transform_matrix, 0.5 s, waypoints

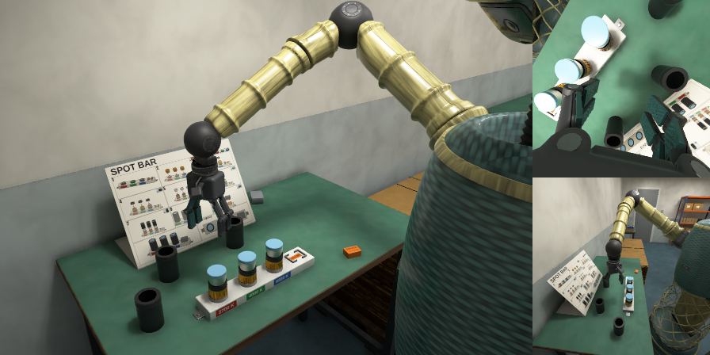R 689 -48 968, 0 -1 -100, 100 9 0, 78. Base. Camera 111 634 1496, 47 -78 -41, -86 -51 0
matrix: -0.088 0.996 -0.003 0.689 0.996 0.088 -0.010 -0.048 -0.010 -0.004 -1.000 0.968; gripper: 0.078
base: 0.000 0.000 0.000

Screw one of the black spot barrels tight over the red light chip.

matrix: -0.755 0.656 0.005 0.781 0.656 0.755 -0.005 0.009 -0.007 0.000 -1.000 0.946
